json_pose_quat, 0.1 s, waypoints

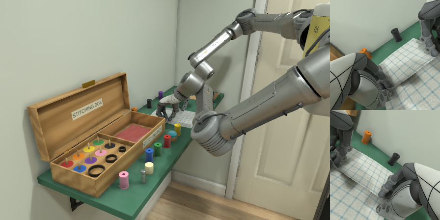R 590 -322 17, 1 8 -100, 100 1 1, 17, tips 16 36 134, 25 66 135, 6 73 135, -11 65 131. L 603 -175 15, 0 -8 -100, -99 13 -1, 1, tips 18 -46 130, 24 -62 134, 7 -65 134, -11 -64 131. Base. Camera 296 808 498, 29 -87 -39, -95 -32 3
{"right": {"position": [0.590, -0.322, 0.017], "rotation": [0.024, -0.703, -0.710, -0.030], "gripper": 0.017, "thumb": [0.016, 0.036, 0.134], "index": [0.025, 0.066, 0.135], "middle": [0.006, 0.073, 0.135], "ring": [-0.011, 0.065, 0.131]}, "left": {"position": [0.603, -0.175, 0.015], "rotation": [0.026, 0.657, -0.752, 0.030], "gripper": 0.001, "thumb": [0.018, -0.046, 0.130], "index": [0.024, -0.062, 0.134], "middle": [0.007, -0.065, 0.134], "ring": [-0.011, -0.064, 0.131]}, "base": [0.000, 0.000, 0.000]}

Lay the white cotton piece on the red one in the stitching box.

{"right": {"position": [0.585, -0.322, 0.016], "rotation": [0.028, -0.705, -0.708, -0.027], "gripper": 0.011, "thumb": [0.016, 0.038, 0.134], "index": [0.025, 0.063, 0.135], "middle": [0.006, 0.066, 0.135], "ring": [-0.011, 0.064, 0.131]}, "left": {"position": [0.602, -0.174, 0.015], "rotation": [0.029, 0.658, -0.752, 0.029], "thumb": [0.017, -0.050, 0.129], "index": [0.023, -0.058, 0.133], "middle": [0.007, -0.062, 0.134], "ring": [-0.011, -0.061, 0.131]}}
